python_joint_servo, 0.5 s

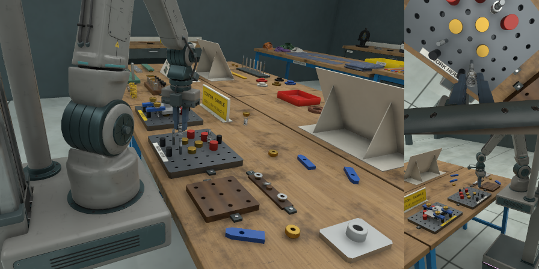R joints -44 10 -4 133 2 36 -5, 322 221 124, 0 0 -100, 69 -73 0, 17. Torso joints 541. Base. Camera 10 -590 460, 40 83 -39, 91 -42 3
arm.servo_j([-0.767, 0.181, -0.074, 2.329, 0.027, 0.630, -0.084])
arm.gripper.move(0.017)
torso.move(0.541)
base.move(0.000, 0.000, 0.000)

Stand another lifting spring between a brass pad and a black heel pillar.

arm.servo_j([-0.764, 0.212, -0.071, 2.334, 0.031, 0.595, -0.088])
arm.gripper.move(0.000)
